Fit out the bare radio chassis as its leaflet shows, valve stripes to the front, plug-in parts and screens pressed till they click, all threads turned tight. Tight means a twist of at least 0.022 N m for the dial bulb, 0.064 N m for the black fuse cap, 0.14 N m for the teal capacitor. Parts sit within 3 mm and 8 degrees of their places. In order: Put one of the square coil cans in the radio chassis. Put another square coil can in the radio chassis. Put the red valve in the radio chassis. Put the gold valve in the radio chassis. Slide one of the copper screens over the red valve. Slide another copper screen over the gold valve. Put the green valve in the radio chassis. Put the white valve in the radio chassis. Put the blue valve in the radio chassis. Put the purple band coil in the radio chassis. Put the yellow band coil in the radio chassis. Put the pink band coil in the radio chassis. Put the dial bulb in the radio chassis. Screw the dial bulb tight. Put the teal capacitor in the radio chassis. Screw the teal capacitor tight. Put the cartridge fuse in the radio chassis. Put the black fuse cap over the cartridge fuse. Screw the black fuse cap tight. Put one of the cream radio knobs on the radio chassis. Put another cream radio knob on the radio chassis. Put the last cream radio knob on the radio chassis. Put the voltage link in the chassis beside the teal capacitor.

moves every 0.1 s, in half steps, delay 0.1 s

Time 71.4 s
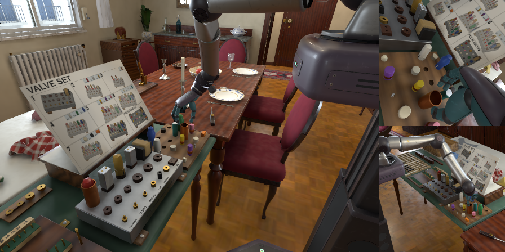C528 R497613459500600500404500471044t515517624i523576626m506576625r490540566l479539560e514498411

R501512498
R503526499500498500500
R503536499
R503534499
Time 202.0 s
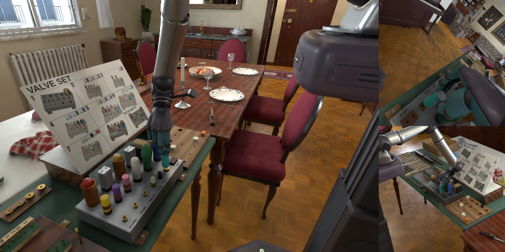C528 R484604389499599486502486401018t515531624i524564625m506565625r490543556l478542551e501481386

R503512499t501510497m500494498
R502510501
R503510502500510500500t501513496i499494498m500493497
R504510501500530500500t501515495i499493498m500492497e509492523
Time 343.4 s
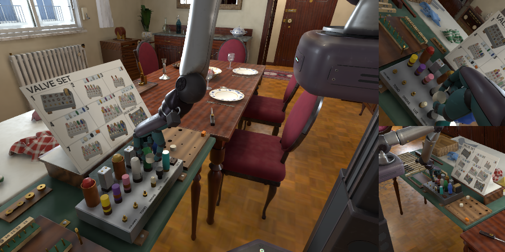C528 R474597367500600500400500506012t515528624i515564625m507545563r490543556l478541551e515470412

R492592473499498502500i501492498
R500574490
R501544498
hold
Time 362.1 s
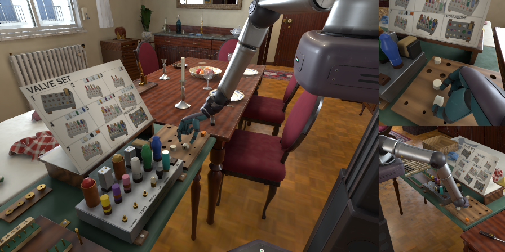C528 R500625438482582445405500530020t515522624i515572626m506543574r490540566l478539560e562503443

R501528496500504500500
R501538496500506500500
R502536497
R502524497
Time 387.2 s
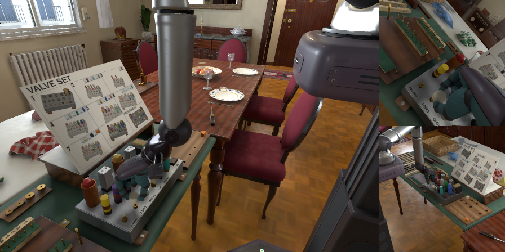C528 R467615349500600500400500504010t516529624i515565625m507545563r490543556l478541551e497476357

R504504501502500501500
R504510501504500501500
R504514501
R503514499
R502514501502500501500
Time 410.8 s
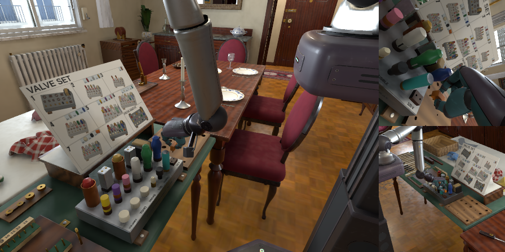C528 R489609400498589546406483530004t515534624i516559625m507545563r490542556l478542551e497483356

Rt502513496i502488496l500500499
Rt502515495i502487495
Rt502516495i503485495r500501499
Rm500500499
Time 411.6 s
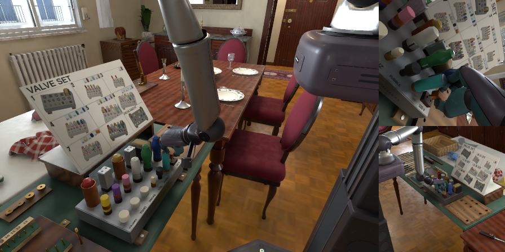C528 R489614398498589546406483530003t515535624i517559625m507545562r490543556l478542551e497487355

Rt502512496
Ri502489496
Rt502511497
Ri501490497
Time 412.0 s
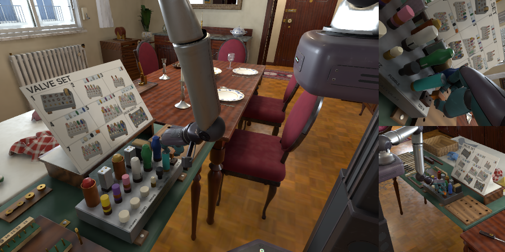C528 R489614399498589546406482530003t515534624i516559625m507545562r490543556l478542551e497487356

Rt501512496i501489496
Rt501513496i502488496
R500502500499500494500t501512496i502489496
R498506499500502486500
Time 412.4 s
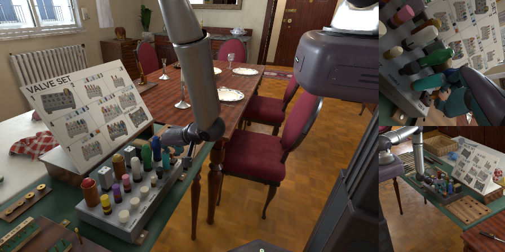C528 R489614399498589546406483530003t515534624i516559625m507545562r490543556l478542551e497487356

R498508499500502483500
R500510500i502488496
R502510501t501514495i502486495
R502514501
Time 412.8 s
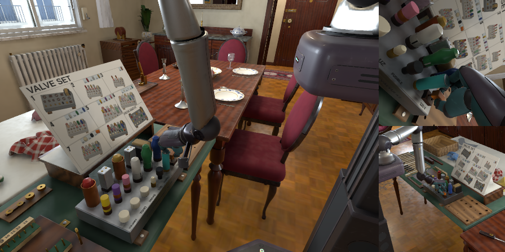C528 R489615398505589546405490531003t515534624i516559625m507545562r490543556l478542551e497486355

R502512501
Rt502515495i503485495
Rt502516495i503484494
hold
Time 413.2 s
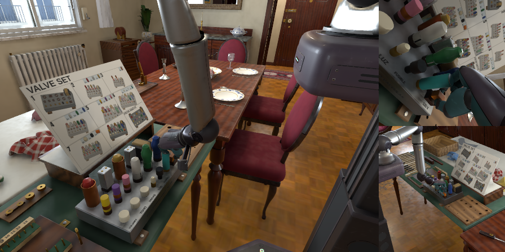C528 R489617399506589546405490531003t515535624i516559625m507545562r490543556l478542551e497488355

R503500499t502515495i502485494
Ri502486495
Rt502514495
hold
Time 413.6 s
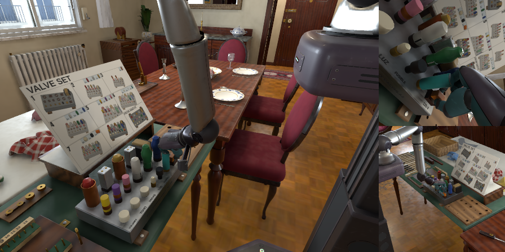C528 R489617398506589546405490531003t515535624i516559625m507545562r490543556l478542551e497488355

Rt502513496i502487496
R501500498
hold
Rt501512496i501487495
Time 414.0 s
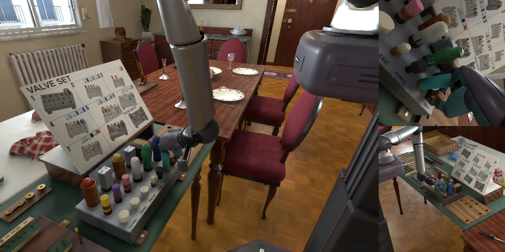C528 R489617398506589546405490531003t515535624i517559626m507545562r490543556l478542551e497488355

Rt501510497i501489496
Rt502509498i501491497
hold
Rt502514495i502486495m500500501l501500501
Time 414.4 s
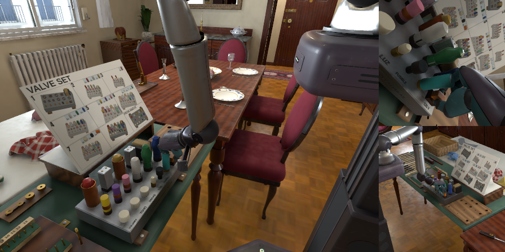C528 R488618398506589546405490531003t515534624i516559625m507545562r490543556l478542551e497488355

R503500499t504527489i505475489m500499502r500499501
R503502499t506538479i508463478
R502506501t506538479
R503510499i508462477m500501499r500501499
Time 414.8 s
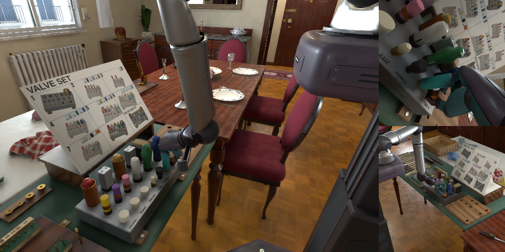C528 R489618398506589546405490531001t515536624i516559625m507544564r490542557l478542552e497488355

R501512498l500500499
R501514498t507537480
R503518499
R503520499
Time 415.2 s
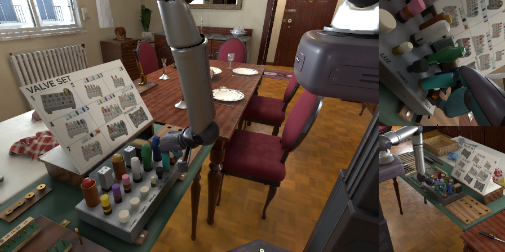C528 R489619398506589546406490531001t514536623i516559625m507545563r490543556l478542551e497489355

R503518499498500499500
hold
R501510498
R501502498
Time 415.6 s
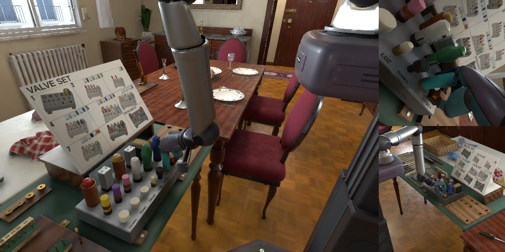C528 R489619398506589546406490532001t513537623i516559625m507545563r490543556l478542551e497490355

R500496500
R500492500
Rt506538479
hold
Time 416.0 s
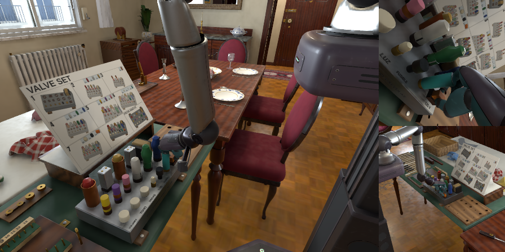C528 R489618399506589545406491532001t515536624i516559625m507545563r490543556l478542551e497489355

hold
Rt504530486i506470485
Rt501511497i502489497
Rt500499500i500501500
Rt500497500i500503500
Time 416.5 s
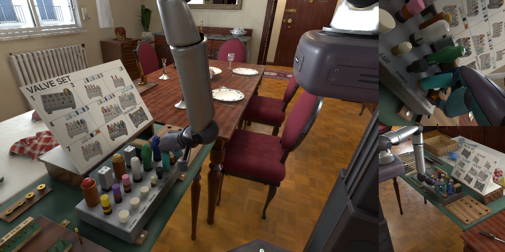C528 R489618399506589545406491532002t515535624i516559625m507545563r490543556l478542551e497488355

Rt500496499i499505499
Rt500494500i499506500m500498503r500498503l500499504
Rt501495500i500503500m500499504r500499503l500499503
Rt501498500m499499507r500498506l501498505
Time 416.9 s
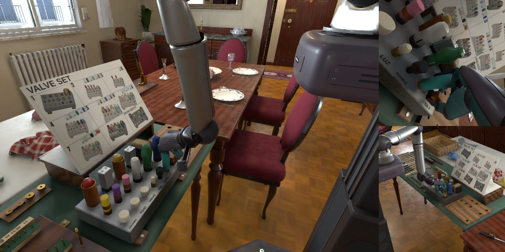C528 R488618398506589545406491531009t514530624i515565625m507545564r490543557l478541552e497488355

R502494501i500499500m499500505r500499504l500500503
R502476501l500500503
R504448501t500500501m500500502r500500502l500500502
R511416498497500501500m500500502
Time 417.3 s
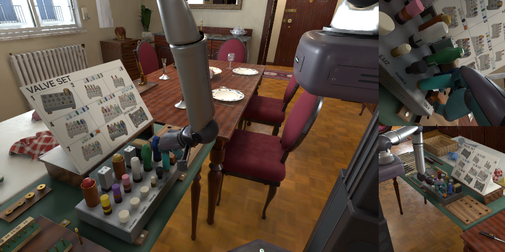C528 R488617398506589545406491531011t515528624i515566625m506543570r490541562l478540557e497487355

R521390495490502500500m500500502r500500502l501500501
R540378491476504503500m500500502r500500502l501500501
R559376484459504506500m500500502
R576382481447506510500r500499501l500499501
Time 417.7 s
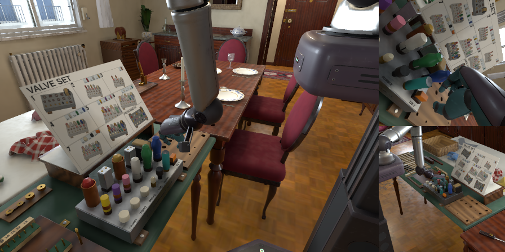C528 R491601397506591541406492532011t515528625i515566625m506543572r490541565l479540558e498471357

R582390478440506510500
R578406478446506509500
R565424479454504507500
R544452484
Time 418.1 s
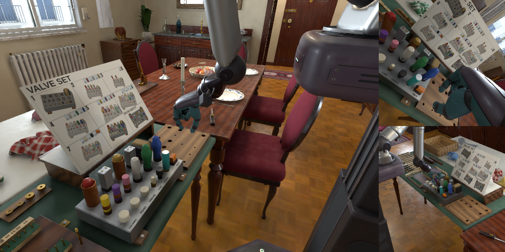C528 R503583393502599513407497537011t515528625i515566625m506543573r490540566l479539559e507448377

hold
R509492497494500501500
hold
hold
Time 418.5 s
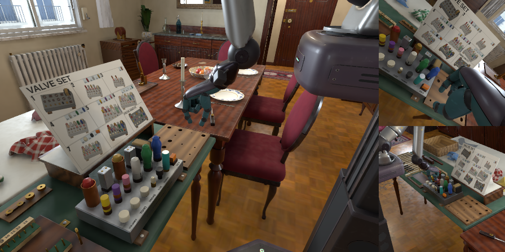C528 R508577390500600501408500538011t515528625i515566625m506543573r490540566l479539559e513441385

hold
hold
hold
hold
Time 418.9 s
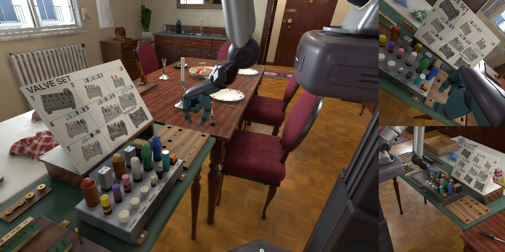C528 R508577390500600500408500538011t515528625i515566625m506543573r490540566l479539559e513441386

hold
hold
hold
hold
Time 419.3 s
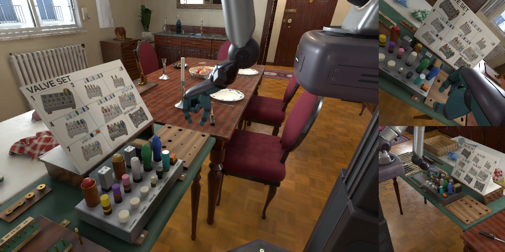C528 R508577390500600500408500538011t515528625i515566625m506543573r490540566l479539559e513441386

hold
hold
hold
hold
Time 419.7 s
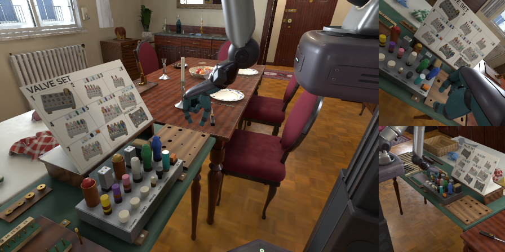C528 R508577390500600500408500538011t515528625i515566625m506543573r490540566l479539559e513441386

done
